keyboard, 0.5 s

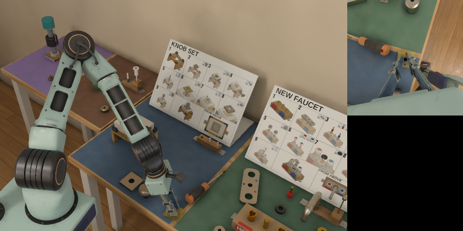R 10 1133 816, 30 95 -5, -15 -1 -99, 18. Base. Camera 1963, 1 66 75, 100 -1 0

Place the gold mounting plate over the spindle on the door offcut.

> a19 r51 w42 e1 x18
